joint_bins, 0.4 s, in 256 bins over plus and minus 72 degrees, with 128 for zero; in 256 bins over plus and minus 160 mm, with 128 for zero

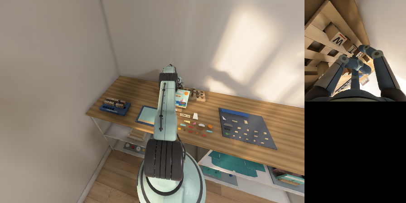R joints 81 77 38 -35 55 91, -32 -773 46, -49 -31 -81, -74 -34 58, 27, tips 0 28 102, 16 9 150, -16 9 150. Torso joints 314. Base. Head -73 46. Camera -8 133 728, 20 -67 -72, -96 -28 0

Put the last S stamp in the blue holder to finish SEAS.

129 121 133 130 128 125 22 128 128 128 128 128 128 128 128 128 128 128 128 128 128 128
